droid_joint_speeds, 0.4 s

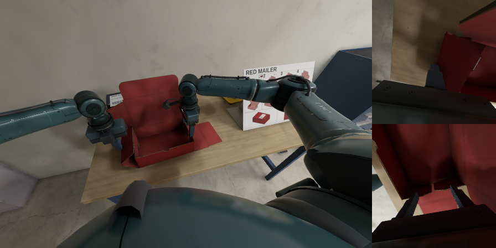R joints 79 39 -86 100 81 -88 -29, 466 -159 82, 2 0 -100, 100 -1 2, 80. L joints 88 36 -97 100 87 -82 65, 456 138 81, 0 0 -100, 1 -100 0, 0. Torso joints 370. Base. Head -19 46. Camera 102 -25 500, 66 -23 -72, -32 -95 0

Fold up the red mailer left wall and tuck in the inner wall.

[0.00, 0.00, 0.00, 0.00, 0.00, 0.00, 0.00, 0.26, 0.06, -0.18, 0.07, -0.06, 0.07, -0.11, 0.12, 0.89, 0.000, 0.000, 0.000, 0.000, 0.00, 0.00]
